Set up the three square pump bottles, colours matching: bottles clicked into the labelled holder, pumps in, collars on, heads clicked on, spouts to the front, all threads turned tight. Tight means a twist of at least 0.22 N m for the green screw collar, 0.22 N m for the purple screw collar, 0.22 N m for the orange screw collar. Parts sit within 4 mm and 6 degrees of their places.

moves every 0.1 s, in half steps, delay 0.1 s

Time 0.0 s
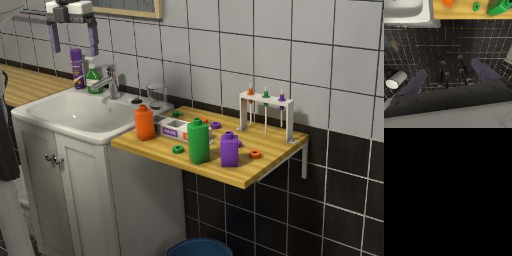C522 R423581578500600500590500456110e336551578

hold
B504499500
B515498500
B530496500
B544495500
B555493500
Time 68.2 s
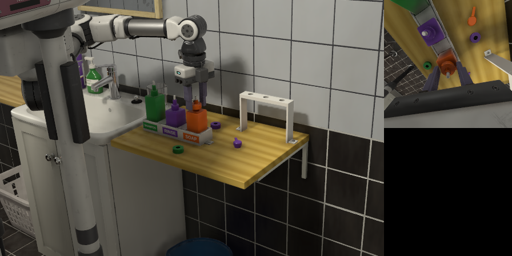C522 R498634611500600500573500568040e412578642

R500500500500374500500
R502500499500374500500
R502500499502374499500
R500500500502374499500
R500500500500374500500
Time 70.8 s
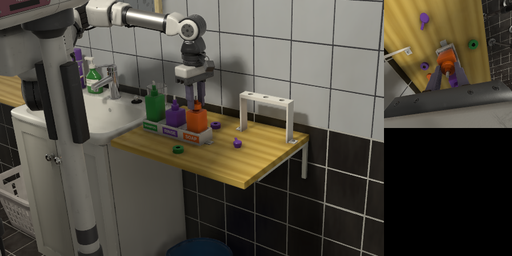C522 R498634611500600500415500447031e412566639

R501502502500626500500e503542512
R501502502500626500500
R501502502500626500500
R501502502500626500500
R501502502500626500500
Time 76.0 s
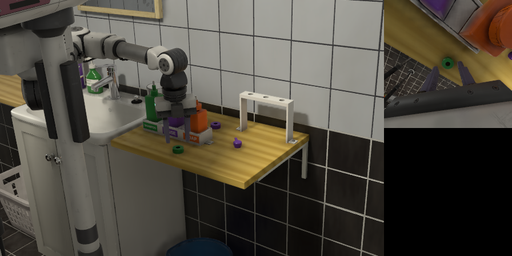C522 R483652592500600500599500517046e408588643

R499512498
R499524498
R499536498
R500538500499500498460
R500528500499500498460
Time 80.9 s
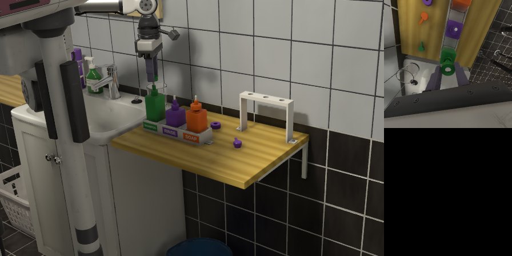C522 R466620637500600500479500402031e375559630

R500544500
R500536500
R500524500
R500514500
R500506500
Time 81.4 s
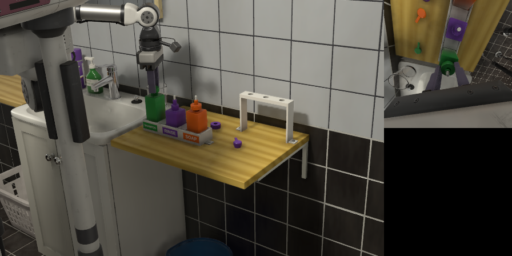C522 R466628637500600500480500402031e375562631

hold
hold
R500502500499522498500
R500502500499550498500e497526508
R500504500500584500500
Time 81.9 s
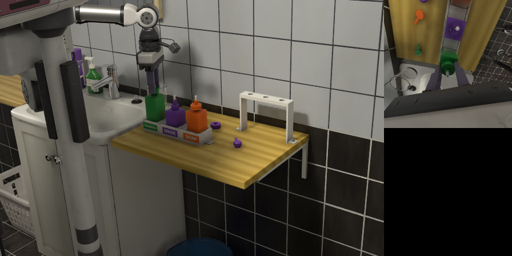C522 R466628637500600500465500406031e375564632

R500504500500606500500
R500504500500620500500
R500504500498624501500
R500504500498624501500e499542512
R501504502498624501500
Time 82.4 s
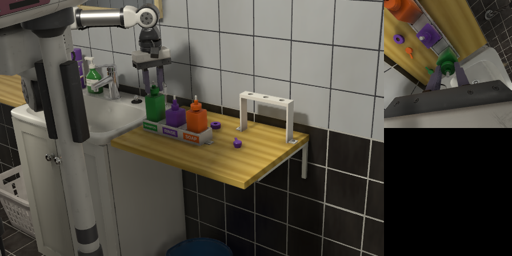C522 R466629637500600500406500467031e375571634

R501504502498624501500
R501504502498624501500
R501504502498624501500
R501504502498624501500
R501504502499624503500e506532508
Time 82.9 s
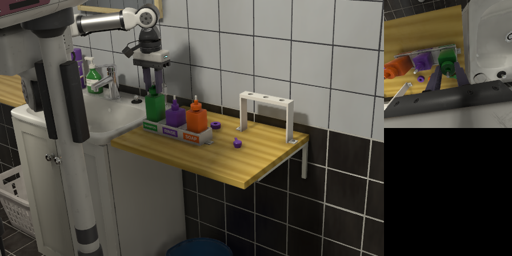C522 R466629637500600500433500574031e375580636

R501504502501624502500e507522506
R503504501501624502500e503496501
R503504501501624502500
R501504502501624502500
R501504502501624502500
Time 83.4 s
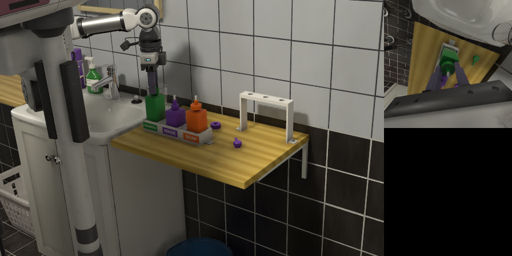C522 R466629637500600500522500598031e375582637

R502504499500624500500e499490498
R502504499500626500500
R502504499500626500500
R502504499500624500500
R502504499500624500500e499490498
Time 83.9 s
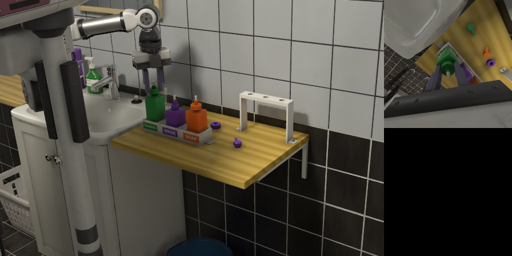C522 R466629637500600500598500517031e376584637

R502502499500624500500e494482496
R500502500500624500500
R500504500500624500500
R500504500500624500500
R500504500500620500500
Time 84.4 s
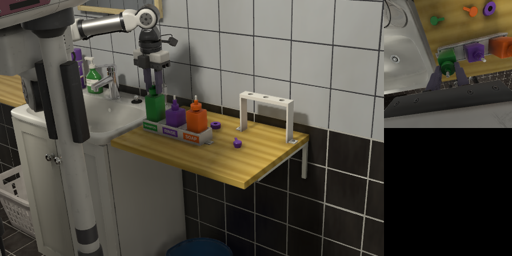C522 R466629637501600500563500422031e376585637

R500502500500598500500
R500502500500572500510
R500502500500540500509
hold
hold
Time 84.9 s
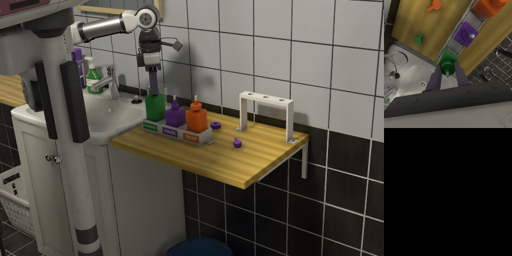C522 R466629637501600500513500401040e376588638

R500502500500498500500
R500500500500482500500
R500500500500460500500
R498500501500428500500
R500500500500402500500
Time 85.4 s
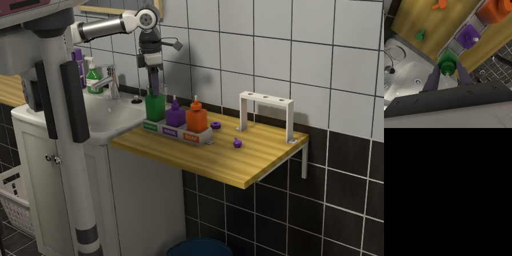C522 R466629637501600500531500405040e376587638

R500498500500386500500
R500500500500382500500
R500500500500380500500
R500500500500380500500
R500498500500380500500
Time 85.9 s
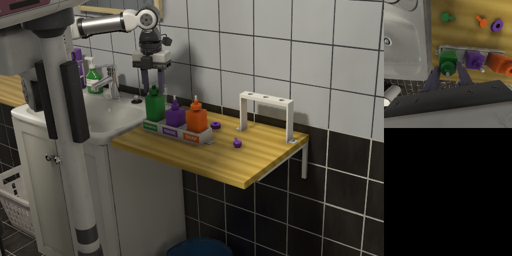C522 R466629637500600500597500474040e375582637

R500500500500380500500
R500500500502380499500
R500500500502378499500
R500500500500378500500
R500500500500380500500
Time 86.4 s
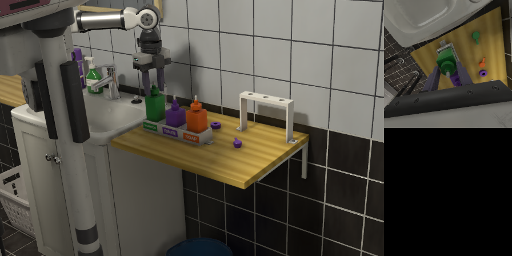C522 R466629637499600500563500578040e375572635

R500500500500380500500e501474493
R500500500502380499500
R500500500502380499500
R500500500500380500500
R500500500500378500500e499496498
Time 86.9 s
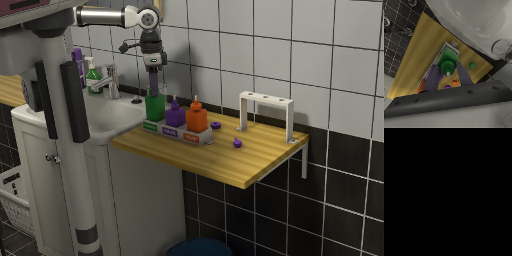C522 R466629637499600500465500594040e376564632

R500500500500378500500e498504501
R502500499502380499500e497498499
R500500500502380499500e497500499
R500500500500380500500
R500500500500380500500e498502501
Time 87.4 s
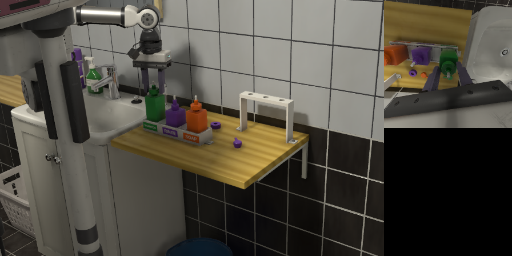C522 R466629637500600500403500526040e375564632

R500500500500380500500e498504501
R500500500500380500500
R500500500500380500500e500502500
R500498500500388500460e498504501
R502500499500412500500
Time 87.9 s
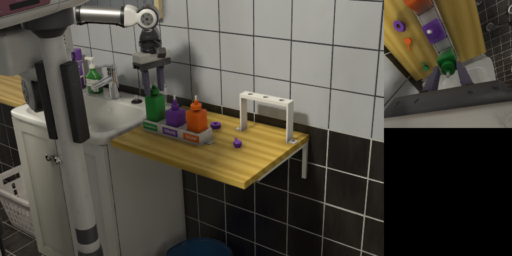C522 R466629637501600499429500430040e375564632

R500500500501438502500
R500500500501468502500
R500500500500488500500
hold
hold
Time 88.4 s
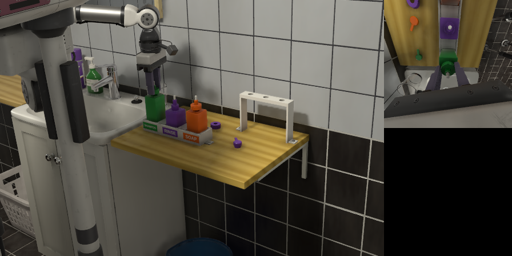C522 R466629637500600500460500408031e375562631

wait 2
R500502500500526500500
R500502500500554500500
R500502500500588500500e497536512
R500502500500612500500
R500502500499624498500
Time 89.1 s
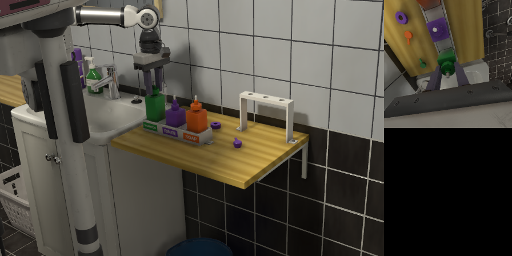C522 R466629637500600500425500434031e375565633

R501502502499628498500
R501502502498628501500
R501502502498628501500
R501502502498628501500e502540510
R501502502498628501500
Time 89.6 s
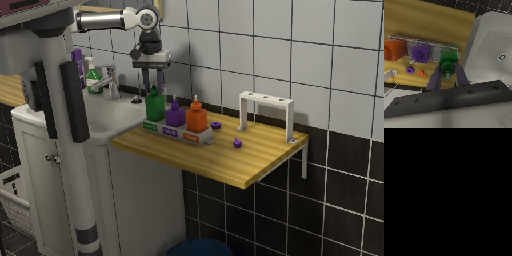C522 R466629637500600500412500548031e375576636

R501502502498628501500
R501502502498628501500
R501502502498628501500
R503502501498628501500
R503502501499628503500e504502503
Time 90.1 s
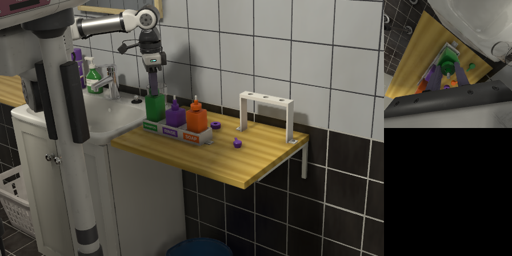C522 R466630637500600500503500600031e375583637

R503502501499628503500e500488500
R502502499499628503500
R502502499499628503500
R502502499499628503500e504506503
R502502499499628503500e497488499
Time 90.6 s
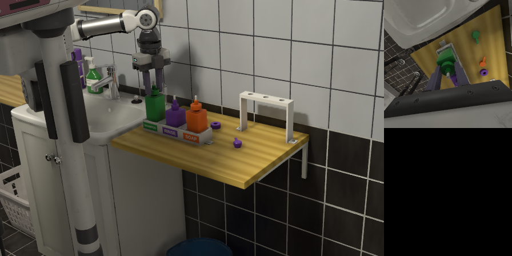C522 R466630637500600501591499542031e375584637

R502502499501628502500
R502502499501626502500
R502502499501616502500
R502502499501606502500e500494500
R500502500501594502500e498474496
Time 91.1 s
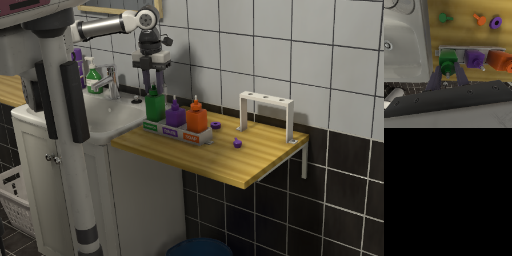C522 R466630637501600500582499443031e375585637

R500502500501586502500
R500502500501584502500
R500500500500480500500
hold
hold
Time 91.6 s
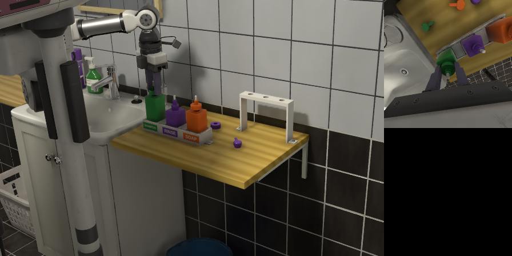C522 R466630637501600500568499427031e375582637

hold
hold
R500500500500496500515
hold
hold
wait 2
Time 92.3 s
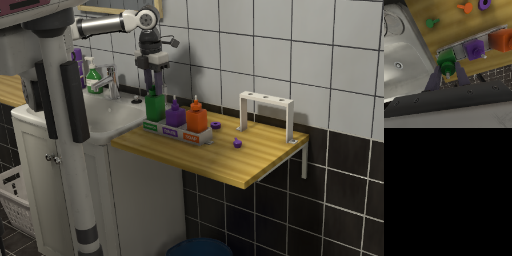C522 R466630637501600500569499428041e375582637

hold
R500496500
R500488500
R502474499
R504460500500496500500
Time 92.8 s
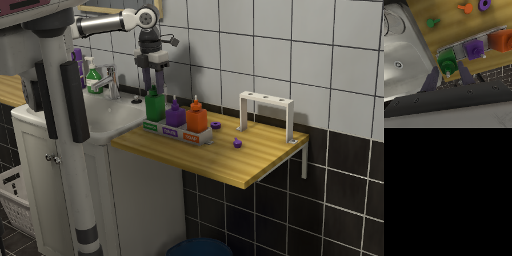C522 R466628637501600500570499429046e375582637

R513456505500486500500
R532464511500470500500
R553484515500450500500
R577512517500426500500
R592538516500408500500
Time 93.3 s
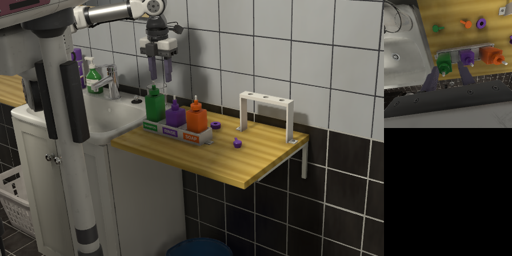C522 R476621640501600500590499456046e385574639

R602558509500400500500
R605570497500396500500
R605574483500396500500e603520511
R599574475502400499500e598526507
R586572472502412499500
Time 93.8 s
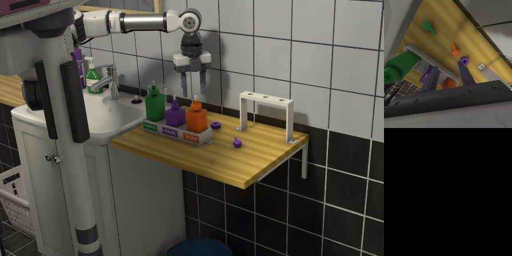C522 R499636639500600500594500533046e406576642

R569566474501428497500
R547556478499450498500
R528544484499470498500
R512530492
R504518498502496499500
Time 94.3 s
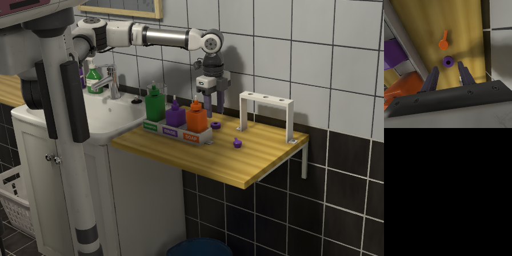C522 R513651634500600500568500573046e422582642

hold
hold
hold
R500512500
R499526498
R499538498
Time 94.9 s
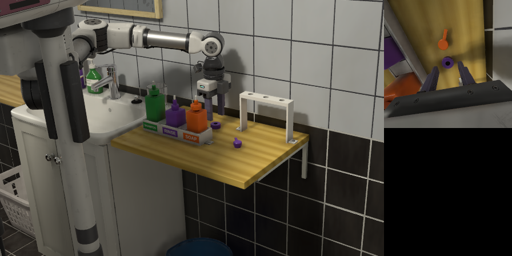C522 R513653633500600500568500574046e422584642

R500538500500500500460
R500526500500498500460
R500514500500498500460
R500504500500500500500
R500502500500500500467
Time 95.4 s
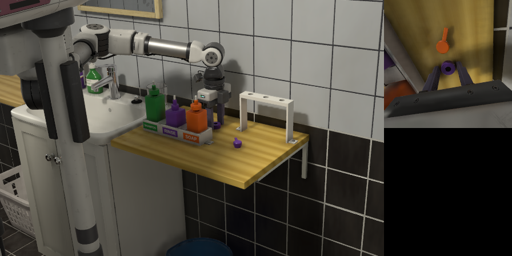C522 R513660633500600500567500574031e423587642

hold
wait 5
R498492501500492500500
R497482499500478500500
R492468497500454500500
R484460494500428500500
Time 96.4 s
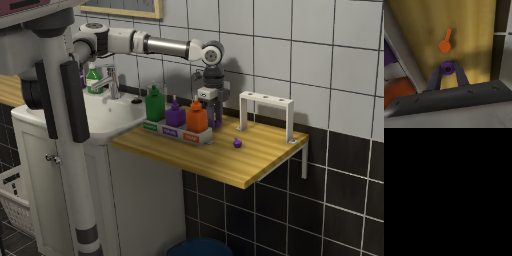C522 R512656633500600500555500584031e422585642

R475452494500404500500
R469450490500388500500
R466448489500378500500
R464450489500376500500
R464450489500376500500
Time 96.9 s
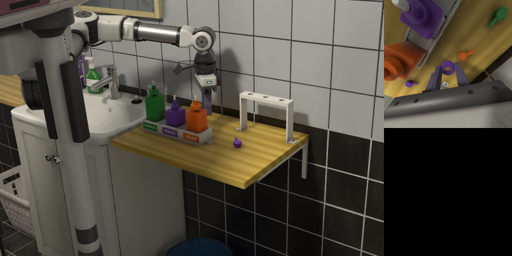C522 R505645631500600500474500596031e416577642

R464450489500376500500
R464450490498376501500
R465450488498376501500e465474492
R464450489500376500500e462486494
R461452488500376500500e459498497
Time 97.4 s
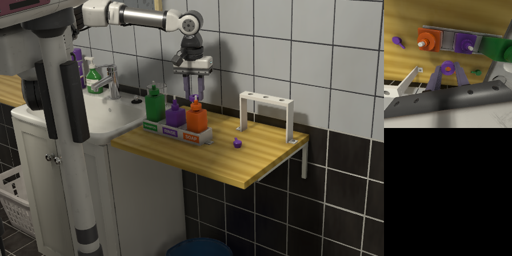C522 R495631628500600500401500512031e405565639

R458452487500376500500e458496496
R456458486498378501500e458496496
R456470487498386501500e459482488
R459482488500398500500e460468481
R467498491501422502500e470472483
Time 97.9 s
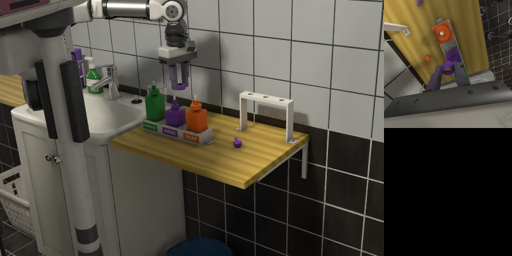C522 R486622625501600500431500428031e396563637

R479510492501448502500
R489518496498474501500
R497518499500490500500
hold
R500504500500500500500
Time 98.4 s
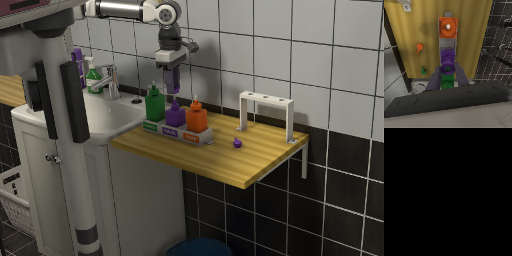C522 R482625624500600500458500409031e391559635

hold
hold
hold
R500508500500498500500
R500516500500496500500
R500532500499496498500
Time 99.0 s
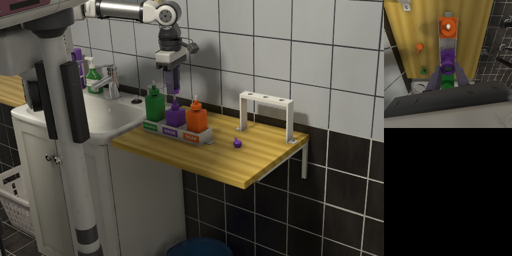C522 R481626624500600500459500409031e391560635

R501542502
R501544502500498500500
R500536500
R499524498
R500514500
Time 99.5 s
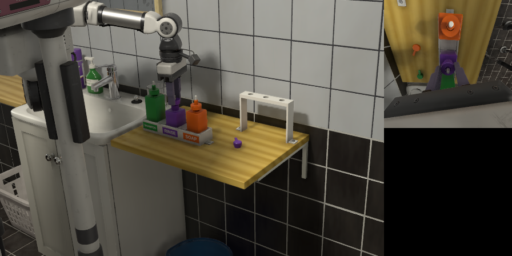C522 R481635624500600500460500408031e392563637

R500506500
hold
hold
R500504500500522500500
R500504500500550500500
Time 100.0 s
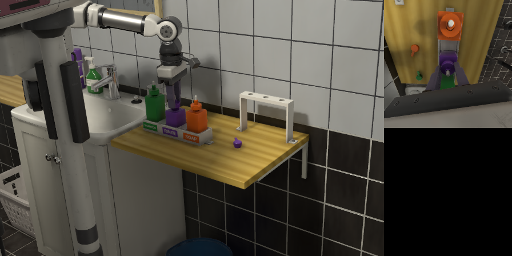C522 R482636624500600500456500410031e392564637

R500504500500584500500
R500504500500608500500e494536512
R500504500500620500500
R500504500498624501500
R500504500498624501500
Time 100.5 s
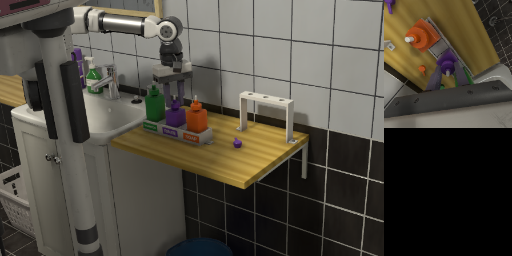C522 R482636624500600500403500477031e392571639

R500504500500624500500
R500504500498624501500
R500504500498624501500
R500504500498624501500e503534507
R500504500499624503500
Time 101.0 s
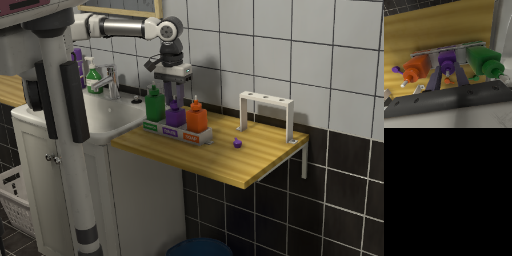C522 R482636624500600500432500574031e392578641

R500504500501624502500
R498504501501624502500
R498504501501626502500
R498504501501626502500
R498504501501624502500
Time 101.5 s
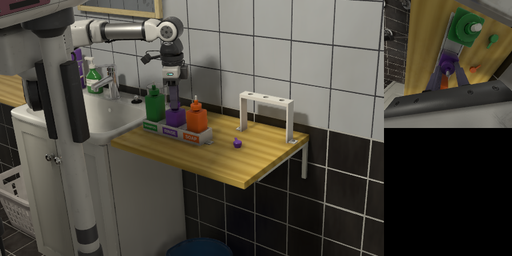C522 R482637624500600500532500595031e393583642

R498504501501624502500e504524503
R498504501501624502500
R498504501501624502500
R498504501500624500500
R498504501500624500500
